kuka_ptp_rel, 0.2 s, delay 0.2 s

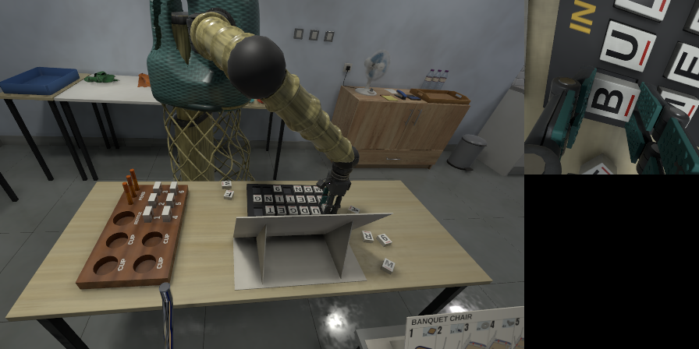R joints 97 58 45 107 -98 -52 32, 637 -381 54, 0 0 -100, -32 95 0, 41. Torso joints 828. Base. Camera 504 -1145 705, -15 79 -59, 96 25 9

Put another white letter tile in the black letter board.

PTP_REL {A1 -0.43, A2 -0.28, A3 -0.16, A4 -0.38, A5 -0.16, A6 0.52, A7 0.07}
GRIP(31.3)
